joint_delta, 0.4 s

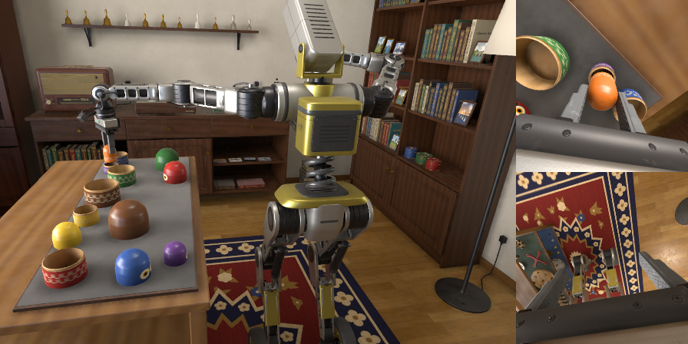R joints 114 39 -91 109 -68 97 -109, 383 -127 252, 0 0 -100, 0 -100 0, 110. L joints 90 41 91 50 -90 -90 29, 277 720 108, 0 0 -100, 87 50 0, 44. Torso joints 366. Camera -1054 415 519, 91 -19 -36, -19 -98 3

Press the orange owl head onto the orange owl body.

L492502507500505507498488
